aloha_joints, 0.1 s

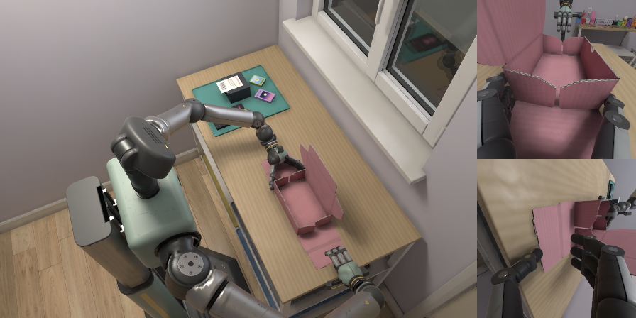R joints 72 57 -99 73 -43 47 27, 559 -264 807, 2 80 -60, 2 60 80, 45, tips 0 -32 145, 23 31 146, 0 30 147, -23 31 147. L joints 49 42 -71 65 -43 48 111, 572 118 791, 4 -96 -29, -100 -3 -3, 126, tips 0 84 140, 23 -80 143, 0 -78 144, -23 -78 144. Torso joints 702. Base. Camera 140 -598 2202, 16 53 -83, 92 -39 -7
[0.854, 0.733, -1.248, 1.134, -0.751, 0.846, 1.934, 1.00, 0.000, 0.084, 0.140, 0.023, -0.080, 0.143, 0.000, -0.078, 0.144, -0.023, -0.078, 0.144, 1.259, 0.989, -1.727, 1.277, -0.747, 0.814, 0.474, 0.35, 0.000, -0.032, 0.145, 0.023, 0.031, 0.146, 0.000, 0.030, 0.147, -0.023, 0.031, 0.147, 0.702, 0.000, 0.000, 0.000]

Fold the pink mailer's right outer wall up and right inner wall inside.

[0.853, 0.733, -1.247, 1.134, -0.749, 0.846, 1.933, 1.00, 0.000, 0.064, 0.149, 0.023, -0.072, 0.146, 0.000, -0.056, 0.152, -0.023, -0.071, 0.146, 1.230, 0.978, -1.717, 1.273, -0.724, 0.800, 0.479, 0.36, 0.000, -0.032, 0.145, 0.023, 0.031, 0.146, 0.000, 0.031, 0.147, -0.023, 0.031, 0.147, 0.702, 0.000, 0.000, 0.000]
